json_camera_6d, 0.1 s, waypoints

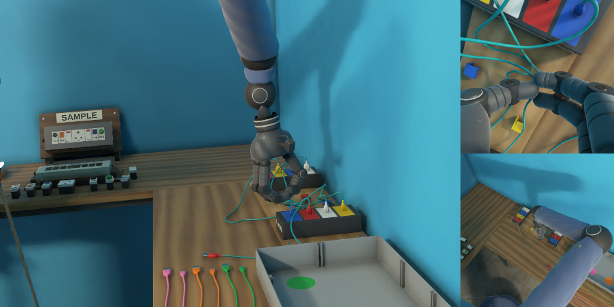R 130 111 1507, 23 95 20, -86 29 -41, 0, tips 0 -9 160, 15 4 161, -15 5 161. Base. Camera 537, -6 -97 -24
{"arm": {"position": [0.130, 0.111, 1.507], "rotation": [0.452, 0.082, -0.888, -0.863, 0.291, -0.412], "gripper": 0.000, "thumb": [0.000, -0.009, 0.160], "index": [0.015, 0.004, 0.161], "middle": [-0.015, 0.005, 0.161]}, "base": [0.000, 0.000, 0.000]}

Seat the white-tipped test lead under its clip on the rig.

{"arm": {"position": [0.129, 0.094, 1.492], "rotation": [0.368, 0.116, -0.923, -0.912, 0.238, -0.334], "gripper": 0.000, "thumb": [0.000, -0.005, 0.157], "index": [0.015, 0.001, 0.159], "middle": [-0.015, 0.001, 0.159]}, "base": [0.000, 0.000, 0.000]}
